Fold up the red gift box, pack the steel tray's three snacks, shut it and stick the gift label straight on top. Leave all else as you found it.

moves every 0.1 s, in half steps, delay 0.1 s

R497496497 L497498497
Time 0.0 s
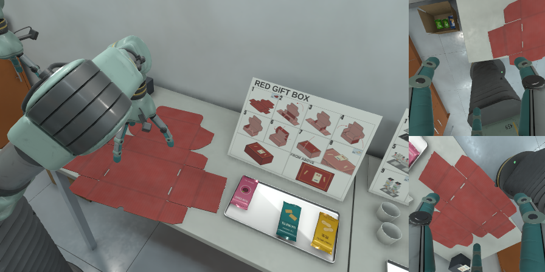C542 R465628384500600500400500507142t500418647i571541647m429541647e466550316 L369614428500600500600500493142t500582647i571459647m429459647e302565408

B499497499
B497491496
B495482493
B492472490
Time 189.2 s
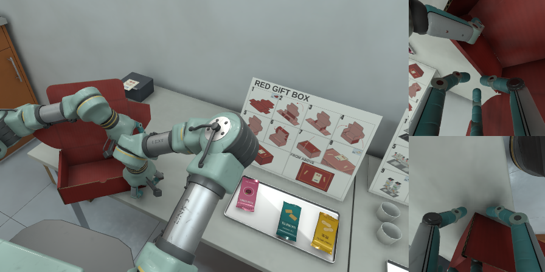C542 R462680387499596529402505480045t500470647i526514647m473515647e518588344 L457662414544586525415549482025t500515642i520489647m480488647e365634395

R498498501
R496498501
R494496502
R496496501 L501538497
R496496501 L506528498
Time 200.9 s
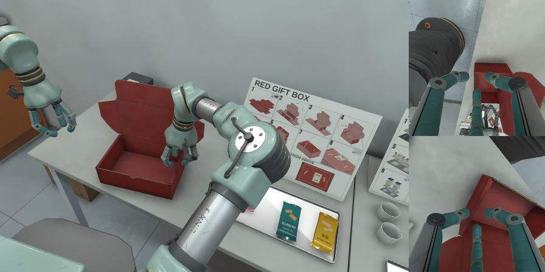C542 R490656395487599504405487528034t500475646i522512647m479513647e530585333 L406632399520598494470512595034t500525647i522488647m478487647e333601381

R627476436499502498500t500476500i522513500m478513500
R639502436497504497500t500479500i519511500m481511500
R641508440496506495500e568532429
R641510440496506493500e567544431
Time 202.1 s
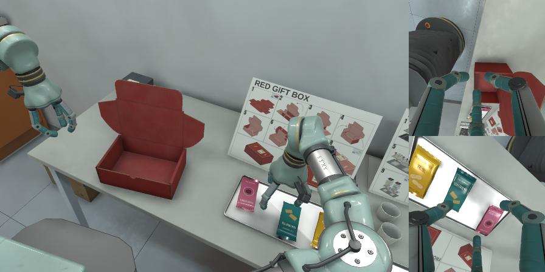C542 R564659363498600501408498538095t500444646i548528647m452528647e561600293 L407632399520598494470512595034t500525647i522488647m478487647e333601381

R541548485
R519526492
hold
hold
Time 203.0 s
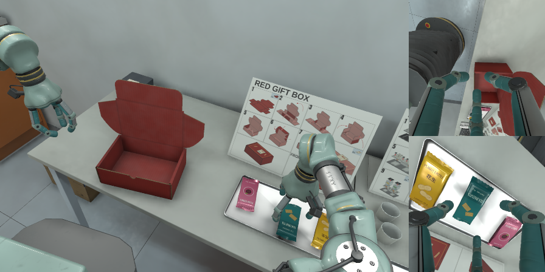C542 R573668361499600500408500539095t500444646i548528647m452528647e563605291 L407632399520598494470512595034t500525647i522488647m478487647e333601381

R503564497
R499556498
R497538499
R497524499
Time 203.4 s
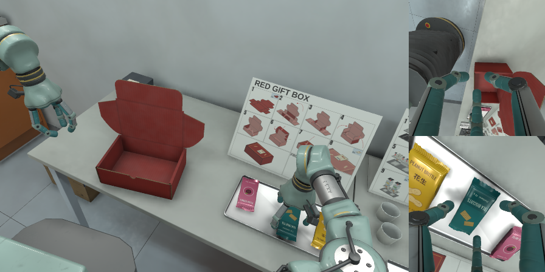C542 R573677361499600500407500538094t500445646i548528647m452528647e564610291 L407632399520598494470512595034t500525647i522488647m478487647e333601381

hold
hold
hold
Rt500504500i497498500m503498500
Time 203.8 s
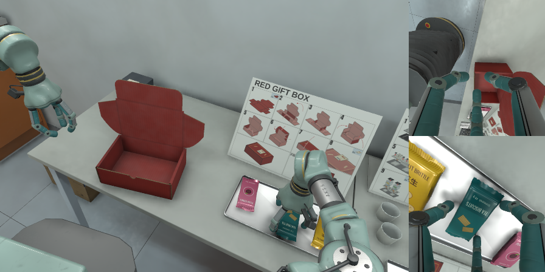C542 R573681361499600500407499538094t500445646i548528647m452528647e565612291 L407632399520598494470512595034t500525647i522488647m478487647e333601381

Rt500511500i490494500m509494500
R499498498t500511500i490494500m510494500
Rt500511500i490494500m510494500
Rt500505500i496497500m505497500
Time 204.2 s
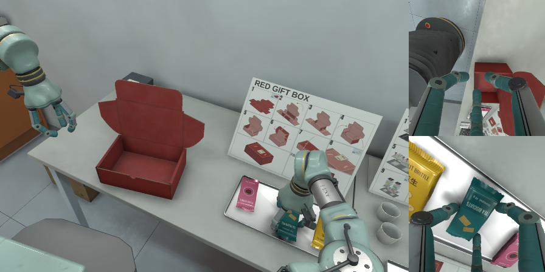C542 R573681361499600500407499538076t500455647i539523647m459523647e565612291 L407632399520598494470512595034t500525647i522488647m478487647e333601381

Rt500505500i496497500m505497500
Rt500505500i496497500
Rm505497500
Rt500502499i498499499m501499499
Rt500505499i494496499m506496499
Rt500509498i489493497m510494497
Rt500511498i487492497m513492497
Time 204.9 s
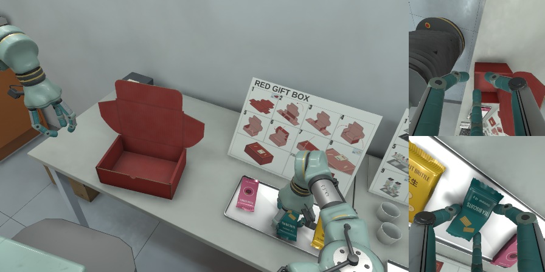C542 R573681361499600500407499538068t500458647i535521647m463522647e565612291 L407632399520598494470512595034t500525647i522488647m478487647e333601381

Rt500511498i489493497
hold
R499496498t500507499i495496499m505496499
Rt500505499i497497500m503497500
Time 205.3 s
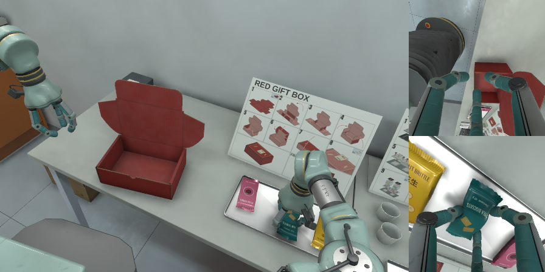C542 R574682361499600500407500538054t500464646i528517645m470518645e565612291 L407632399520598494470512595034t500525647i522488647m478487647e333601381

R501496496t500504499i498498500m502498500
Rt500503500i498498500m502498500
Ri499498500m502499500
R499498498t500502500m501499500
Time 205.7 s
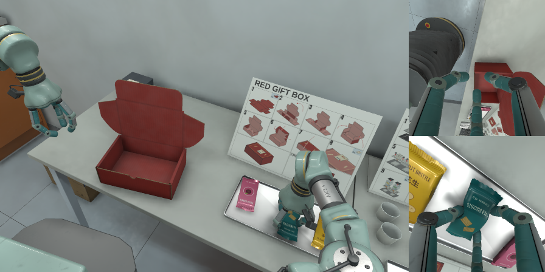C542 R574681361499600500407499538056t500464646i530518646m468519646e565612291 L407632399520598494470512595034t500525647i522488647m478487647e333601381

R501498497
Ri499498500
Rm501498500
hold
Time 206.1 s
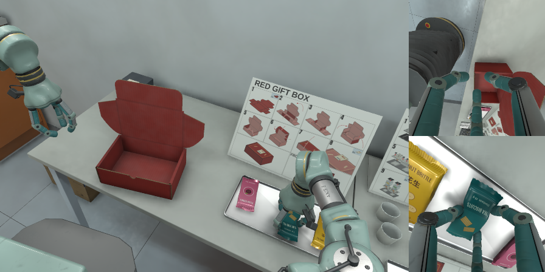C542 R574681360499600500407500537058t500463647i531519647m468520647e565612291 L407632399520598494470512595034t500525647i522488647m478487647e333601381

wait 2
R497478499i499499500
R496454499
R482410503
R461380510i499498499
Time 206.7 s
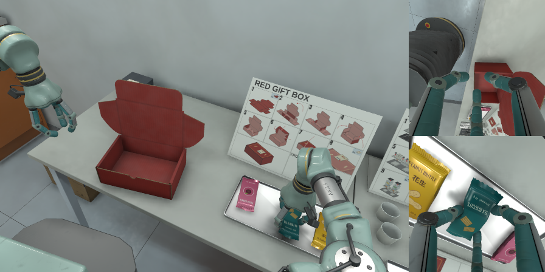C542 R574677360499600500407499538059t500463647i531519647m467520647e565611291 L407632399520598494470512595034t500525647i522488647m478487647e333601381

R425380523499496498500e477432526
R394406537499494498500
R370442548500494500500
R360470554500494500500
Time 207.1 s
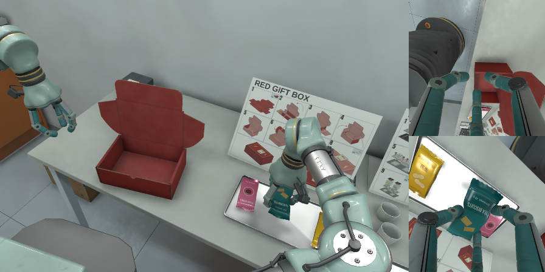C542 R560657365500600500406500535059t500463647i531519647m467520647e561600293 L407632398520598494470512595034t500525647i522488647m478487647e333600381

R356484555499494503500
R354486556500494500500
R354484556501494502500
R353484554501494502500
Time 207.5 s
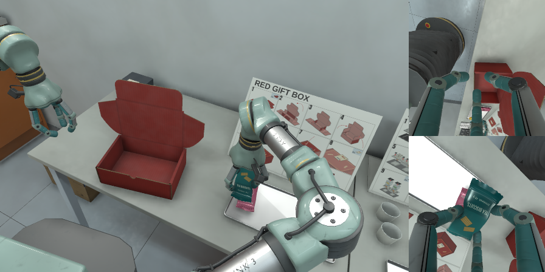C542 R533654376500600500405501532059t500463647i531519647m467520647e555595306 L407632399520598494470512595034t500525647i522488647m478487647e333601382

R353486554501494502500
R353490552500494500500
R355494551500494500500e418486594
R354496549501494502500e413488590
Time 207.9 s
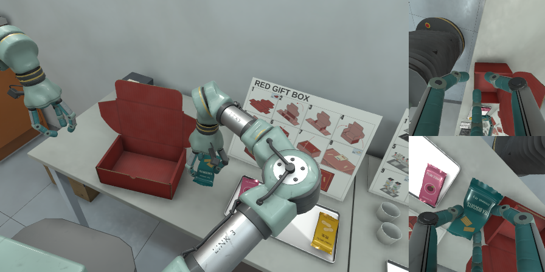C542 R506652386500600499404501528059t500463647i531519647m467520647e544592323 L407632399520598494470512595034t500525647i522488647m478487647e333600381

R353498547503494501500
R353502545503494501500
R353508547
R355512547501496502500
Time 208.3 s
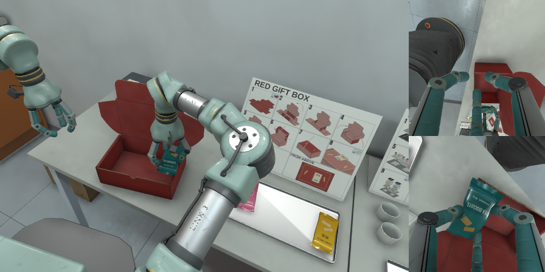C542 R479653395500600500403500525059t500463647i531519647m467520647e527590339 L406632399520598494470512595034t500525647i522488647m478487647e333600381

R365514544
R380514537
R406510529
R434506518
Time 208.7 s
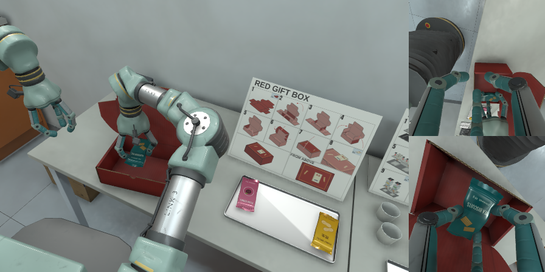C542 R454656403500600499403500523059t500463647i531519647m467520647e506592352 L406632399520598494470512595034t500525647i522488647m478487647e333600381

R465502509
hold
hold
hold
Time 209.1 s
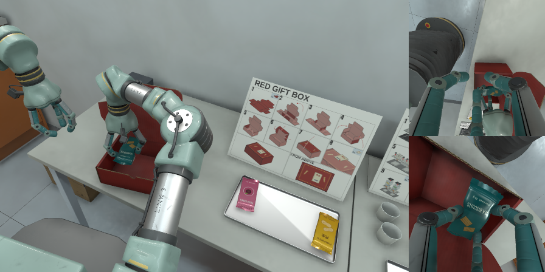C542 R448657405500600500403500524059t500463647i531519647m467520647e497594355 L406632399520598494470512595034t500525647i522488647m478487647e333600382

hold
R502526499
R503556501
R505580503
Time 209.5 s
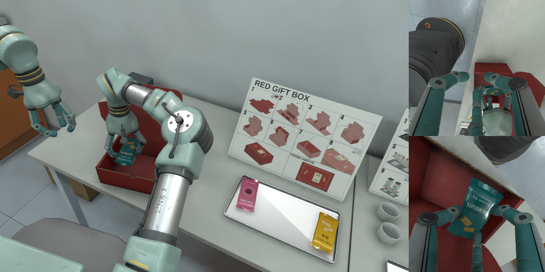C542 R448660406500600500403500523059t500463647i531519647m467520647e498595355 L406632399520598494470512595034t500525647i522488647m478487647e333600381

R505580503
R503576501
R502566499
R502552499
